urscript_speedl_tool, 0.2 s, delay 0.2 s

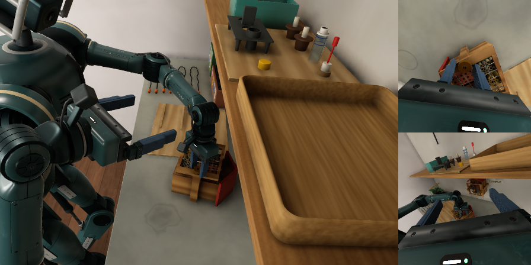R -57 317 456, 71 13 69, 69 7 -72, 110. L 70 677 718, 1 100 0, -58 0 82, 40. Base. Camera 822, 6 60 80, 99 -11 0

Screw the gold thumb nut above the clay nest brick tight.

speedl(in_tool([0.000, 0.000, 0.000, 0.00, 0.00, 0.00]), a=5) # right
rq_move(0) # right
speedl(in_tool([0.004, 0.000, -0.129, 0.00, 0.00, 0.00]), a=5) # left
rq_move(69) # left
set_base([0.000, 0.000, 0.00])
